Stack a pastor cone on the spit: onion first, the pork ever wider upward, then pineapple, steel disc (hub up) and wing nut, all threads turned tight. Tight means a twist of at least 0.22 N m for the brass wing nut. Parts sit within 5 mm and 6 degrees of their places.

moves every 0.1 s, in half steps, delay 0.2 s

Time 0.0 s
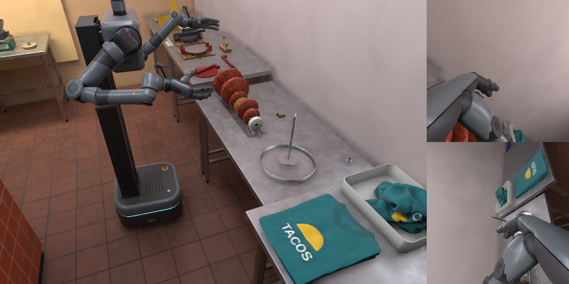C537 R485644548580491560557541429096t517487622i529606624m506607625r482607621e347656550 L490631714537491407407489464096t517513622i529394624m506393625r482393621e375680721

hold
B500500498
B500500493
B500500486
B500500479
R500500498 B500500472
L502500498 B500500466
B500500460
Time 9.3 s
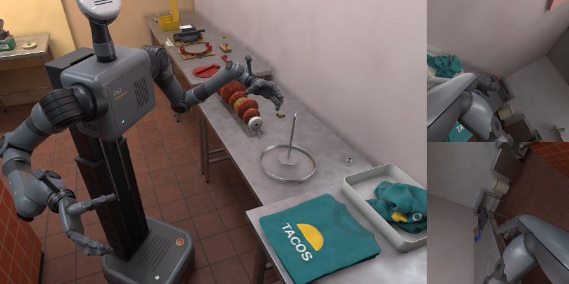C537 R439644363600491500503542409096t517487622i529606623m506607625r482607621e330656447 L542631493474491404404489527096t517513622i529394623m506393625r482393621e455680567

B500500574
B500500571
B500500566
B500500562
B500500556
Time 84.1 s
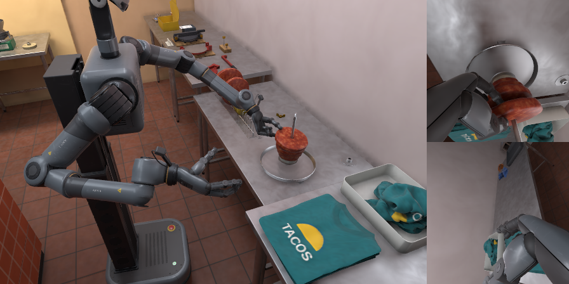C537 R506644408583491555553542426096t517487622i529606623m506607625r482607621e368656418 L570701530579503439514402513011t517473623i525433625m506455564r486457557e461642596

L486506511512500515500i500503499e520450501
L487506512509500513500e513462500
L486504511506502510500t500501500m500500501r500500501e508472502
L478496516i500499501m500501505r500501505e497474514
L474482520501500503500i500498501m500502507e484472528
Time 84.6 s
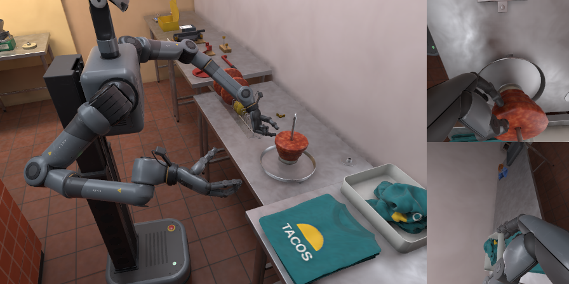C537 R506644408583491555553542426096t517487622i529606624m506607625r482607621e368656418 L566703534578519440526404504013t517475623i525435623m506455564r486457557e465631597

L470474525i500497501m500501507r500501505
L468470524m500500506r500501505
L472476520m500499504
L481484515m500499503r500501504
L489492508r500501502
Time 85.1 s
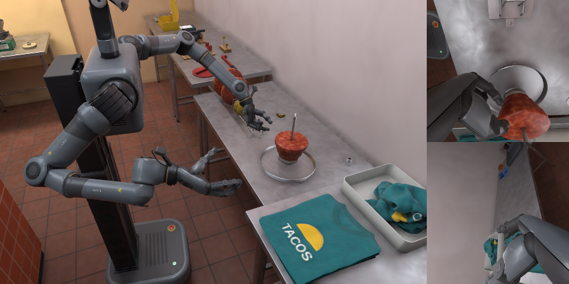C537 R505644409583491555553541426096t517487622i529606623m506607625r482607621e368656418 L558698540578521441528404503014t517475623i525432625m506457573r487459564e461623604

hold
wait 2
Lt500501501i500498501m500500501
Lt499509502i501488503m500499512r500501505
Lt499522502i502475502m500490531r500499524
Lt500531499i503471499m500462546r499473549
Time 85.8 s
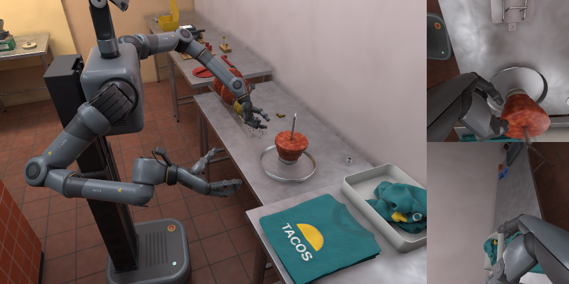C537 R506644408583491555553542426096t517487622i529606623m506607625r482607621e368656418 L557697541577521440528404503015t517476623i525432625m506456575r487460567e459620607

Lt501529496i503474496m500440537r496446550
Lm500447519r495436530
Li501492498m500473503r497461509
Lm500489499r498482498
Lr499492498
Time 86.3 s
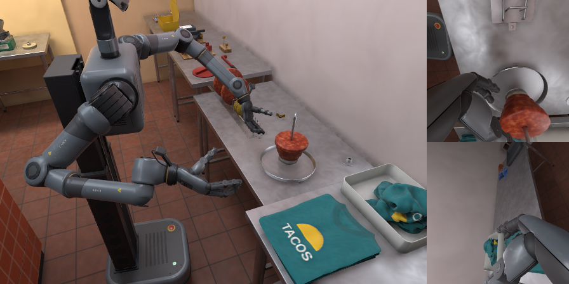C537 R506644408583491555553542426096t517487622i529606623m506607625r482607621e368656418 L557697541577521440528404503092t517509623i529397624m506404625r484415623e459621607

hold
hold
hold
Lr500499500
L493496505t500488502i500504501m500505500r500504500
L475488519t500482502i499510501m500511500r501510500
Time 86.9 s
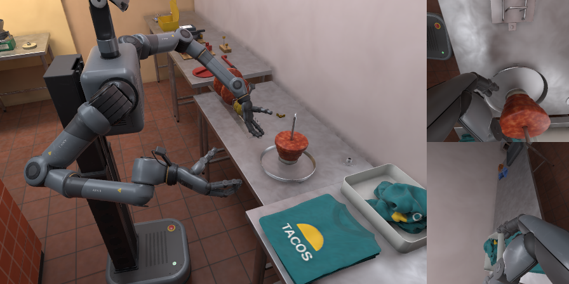C537 R506644408583491555553542426096t517487622i529606623m506607625r482607621e368656418 L557697541577521440528404503096t517513621i529394623m506393624r482394621e459620607

L455480536503500499500t499481502i499511501m500513500r501512500
L439476554504502500500t499486500i499512500m500513500r501511500
L436474569510504503500t500487500i499512500m500513500r501512500
L445476582519506507500t500487500i499512500m500512500r501512500
L459478591525508508500t500488500i499512500m500512500r501512500
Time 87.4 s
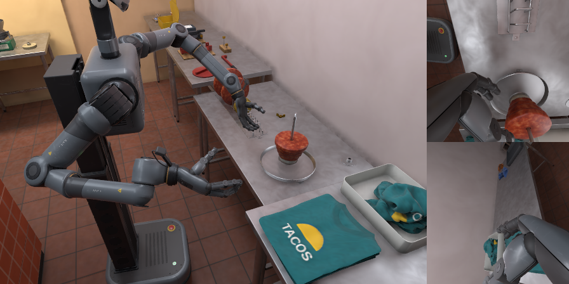C537 R506644408583491555553542426096t517487622i529606623m506607625r482607621e368656418 L548693548577522440528404501071t517494624i528406625m506406624r483405621e451615613

L464480594529508508500t500496500i499512500m500512500r501512500
L465480596531508509500t500498500i499511500m500510500r501511500
L464480598531510509500t500499500i500505500m500505500r500505500e462456510
L464480598530510511500i500503500m500503500r500504500
L464480598530508511500t500501500m500500501
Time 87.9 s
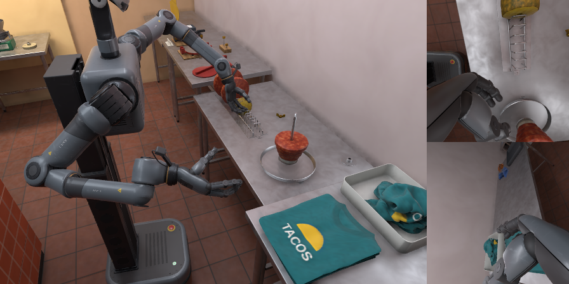C537 R506644408583491555553542426096t517487622i529606623m506607625r482607621e368656418 L535688573572540443533408477040t517481624i526425625m506425624r485424621e438602620

L464482598533508510500t501494499i500505499m500502500
L466484599531508509500t501500500i500501500m500501500
L468484598531508509500t501492499i500505499m500503499
L468486598531508509500t500501500i500498500m500501500
L470486599529508510500m500499500
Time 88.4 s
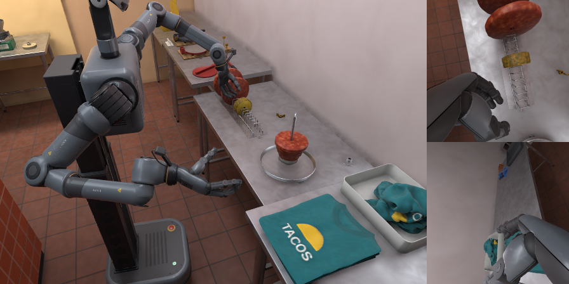C537 R506644408583491555553542426096t517487622i529606623m506607625r482607621e368656418 L525683599563561452537422450032t517478623i526430624m506428625r485427621e427594622

L470488599527508509500e478488500
L473490598528506507500m500499500
L472492600528506507500
L472492600527508509500
L475494599527506509500
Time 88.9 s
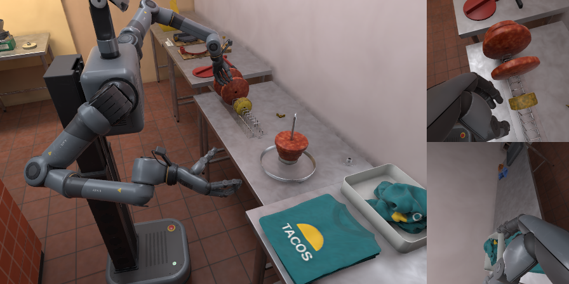C537 R506644409583491555553542426096t517487622i529606623m506607625r482607621e368656418 L516681627555577466538441429034t517478623i526428624m506428624r485427621e420591623

L476496600526506506500
L476498600526506506500
L476498600526506506500
L477496598525506508500e507500499
L476496600525506508500e512500499
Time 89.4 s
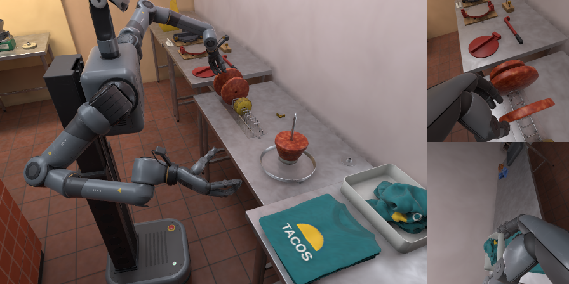C537 R506644409583491555553542426096t517487622i529606623m506607625r482607621e368656418 L509680655547587483536463414034t517478623i526428624m506428624r485427621e417592623

L477496598526508506500
L482508589524506505500
L494530571518504505500
L506546546512502504500
L512548522
